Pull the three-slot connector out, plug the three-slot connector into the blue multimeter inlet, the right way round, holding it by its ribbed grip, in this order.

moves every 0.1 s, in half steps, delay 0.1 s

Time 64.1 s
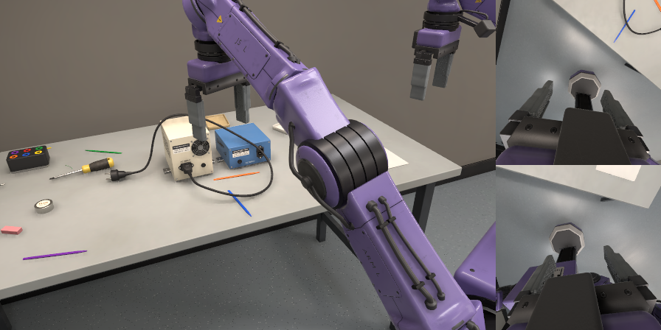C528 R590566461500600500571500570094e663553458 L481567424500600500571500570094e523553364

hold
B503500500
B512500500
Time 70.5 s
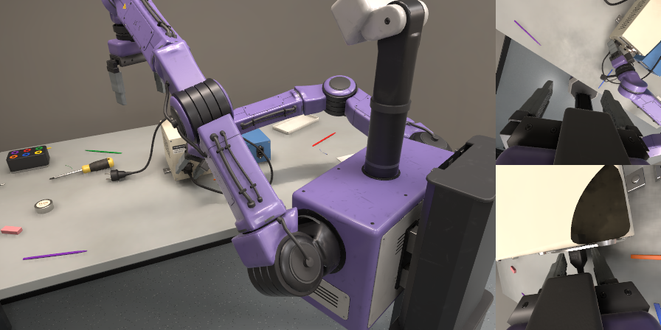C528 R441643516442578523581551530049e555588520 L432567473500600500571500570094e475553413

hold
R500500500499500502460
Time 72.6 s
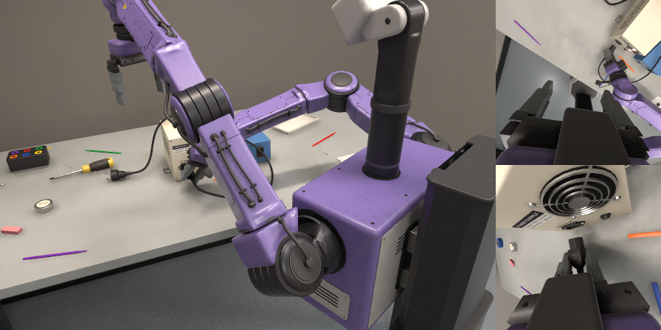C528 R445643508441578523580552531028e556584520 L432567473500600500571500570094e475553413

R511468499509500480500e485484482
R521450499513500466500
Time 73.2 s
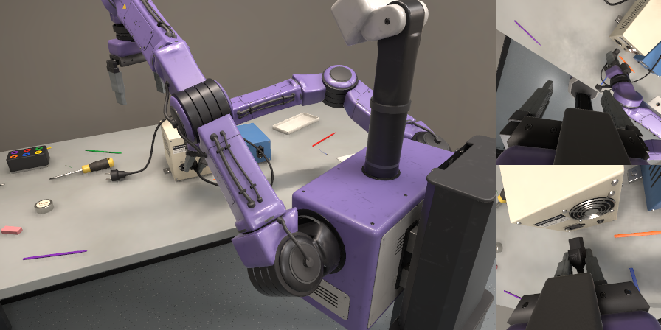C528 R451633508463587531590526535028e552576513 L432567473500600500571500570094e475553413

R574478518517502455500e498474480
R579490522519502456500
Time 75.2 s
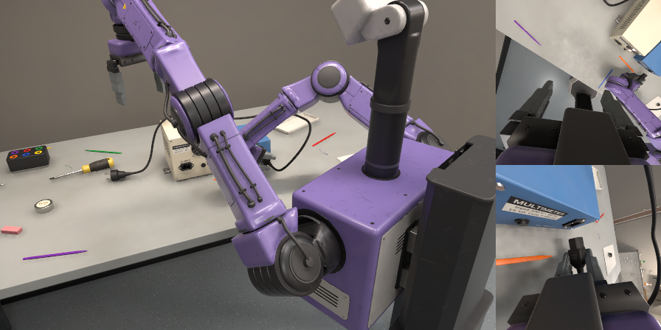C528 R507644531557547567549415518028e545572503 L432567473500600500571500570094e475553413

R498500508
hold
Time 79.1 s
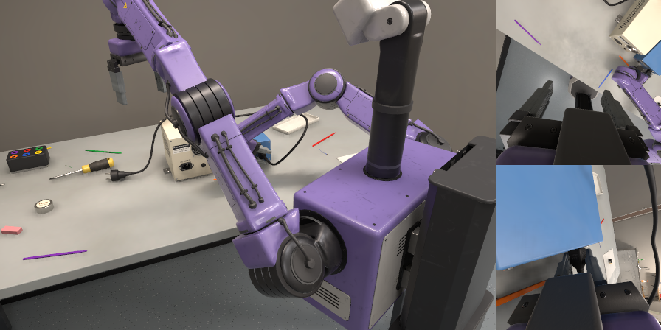C528 R504643540560547565548414518028e544577506 L433566472500600500571500570094e475553413

R498506506
R498504506
R499504504
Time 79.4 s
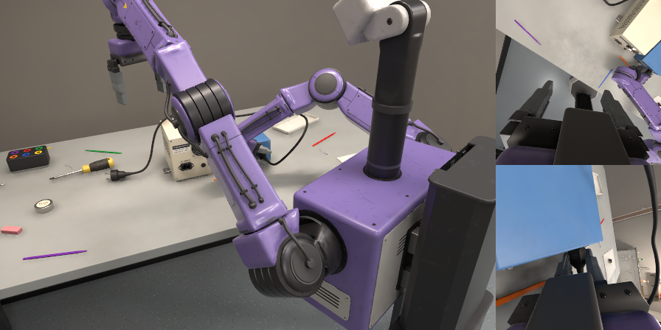C528 R504643540560547565548414518028e544577505 L433567473500600500571500570094e475553413

R501502503
R502502501
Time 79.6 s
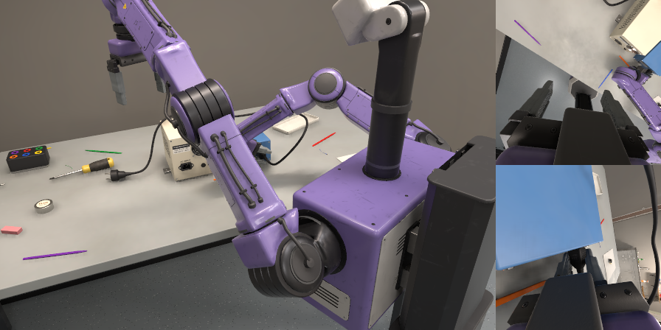C528 R504643540560547565548414518028e544577505 L432567473500600500571500570094e475553413

R503502499
R503502497
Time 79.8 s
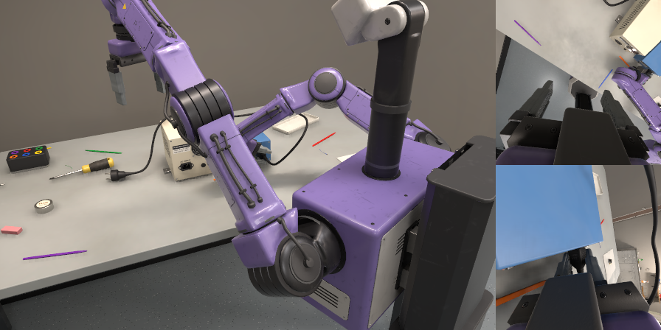C528 R504643540559548565548414519028e544576505 L432567473500600500571500570094e475553413

R504502495
hold
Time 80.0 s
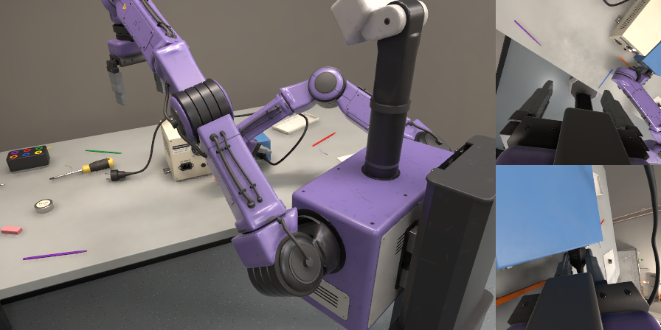C528 R504643540559548565548414519028e545576505 L432567473500600500571500570094e475553413

hold
hold
R503502499498502499516
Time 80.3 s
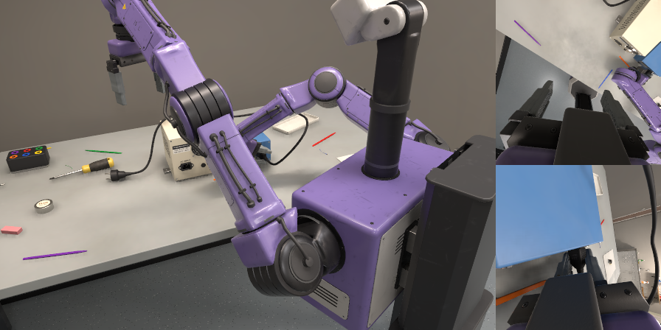C528 R504643540559548565548414519028e545576505 L432567473500600500571500570094e475553413

R499500497
R490488486
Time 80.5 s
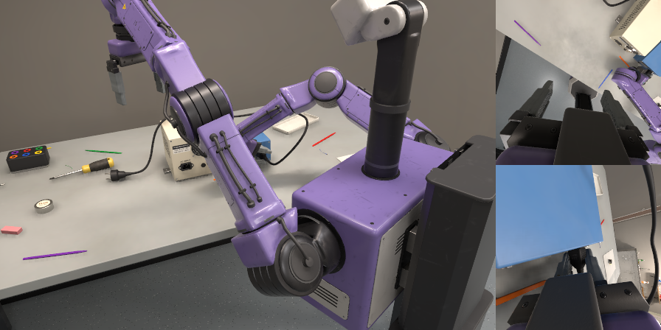C528 R504643540560548565548414519044e544576505 L432567473500600500571500570094e475553413

R475472473500500500500
R465452459e481484462
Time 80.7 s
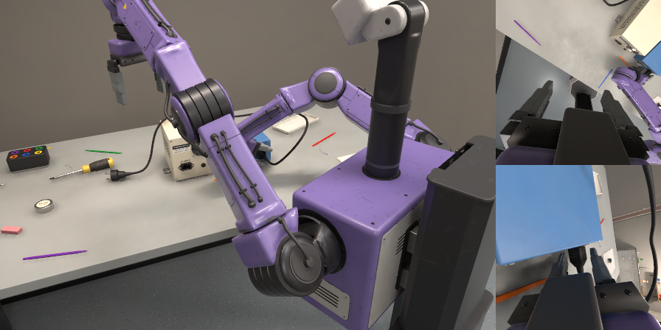C528 R502642538560548564548414519044e543576503 L433567473500600500571500570094e475553413

R461438451e481478454
R466426451e487470451
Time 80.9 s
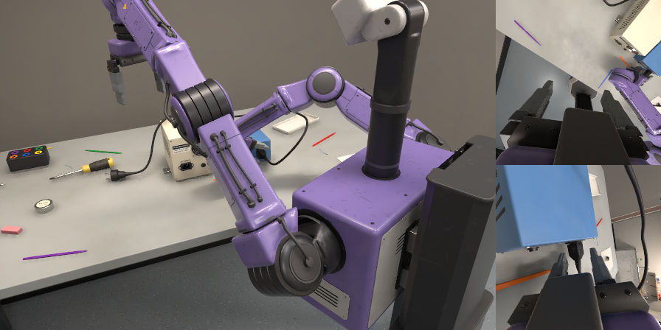C528 R499636534560548565548414519044e542574500 L432567473500600500571500570094e475553413

R473422455e492466449
R482432465e497470459
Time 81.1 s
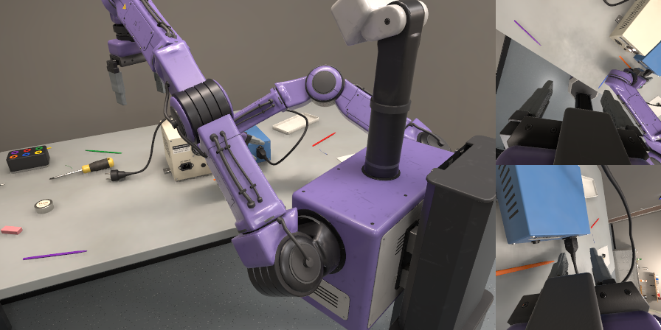C528 R496630530559548565548414519044e541571495 L432567473500600500571500570094e475553413

R489448475
R496470488
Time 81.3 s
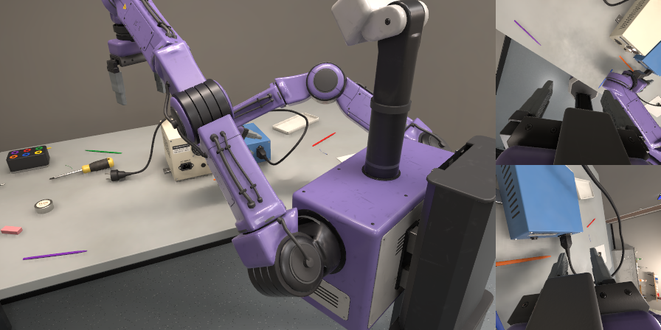C528 R495624527559548565548415519044e541568492 L432567473500600500571500570094e475554413

hold
hold
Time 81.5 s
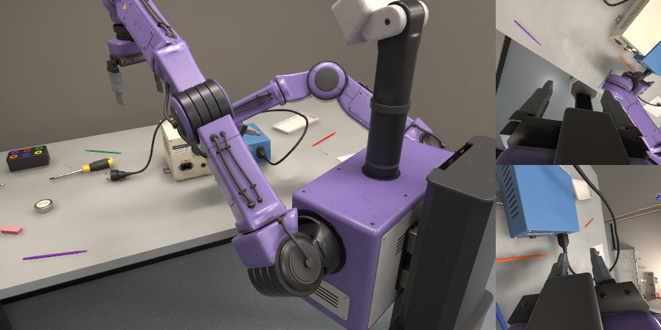C528 R494623527559548565548415519044e541568491 L432567473500600500571500570094e475554413

hold
hold
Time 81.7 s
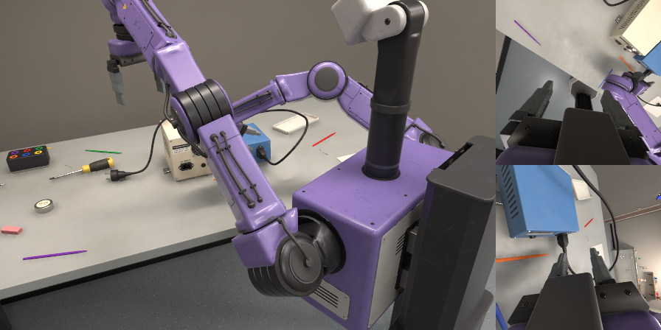C528 R494623527560548565548414519044e541568491 L432567473500600500571500570094e475554413

hold
hold
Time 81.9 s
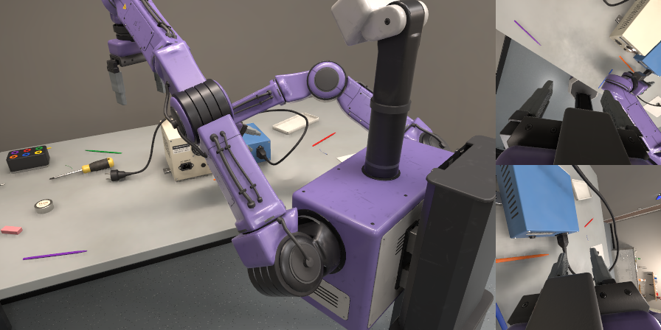C528 R494623527560548565548414519044e541568491 L432567473500600500571500570094e475554413

hold
hold
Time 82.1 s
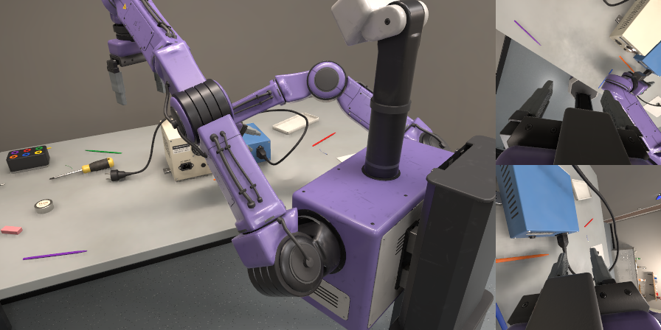C528 R494623527560548565548414519044e541568491 L432567473500600500571500570094e475554413

hold
hold
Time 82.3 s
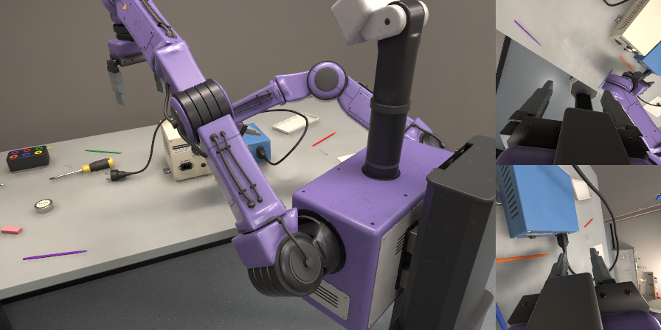C528 R494623527560548565548414519044e541568491 L432567473500600500571500570094e475554413

done
